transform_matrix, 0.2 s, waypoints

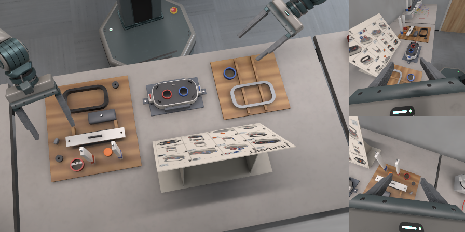R 681 -493 226, 60 3 -80, 4 -100 0, 101. L 623 201 223, 17 -80 -57, -97 -24 5, 92. Camera 1052 -258 1218, -27 12 -95, 35 94 2
right matrix: 0.799 0.042 0.600 0.681 0.034 -0.999 0.025 -0.493 0.600 0.000 -0.800 0.226; gripper: 0.101
left matrix: 0.175 -0.970 0.170 0.623 -0.547 -0.239 -0.803 0.201 0.819 0.048 -0.572 0.223; gripper: 0.092

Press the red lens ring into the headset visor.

right matrix: 0.796 0.103 0.596 0.712 0.082 -0.995 0.062 -0.497 0.599 -0.001 -0.801 0.156; gripper: 0.082
left matrix: 0.167 -0.979 0.119 0.619 -0.719 -0.204 -0.665 0.191 0.675 0.025 -0.738 0.136; gripper: 0.071
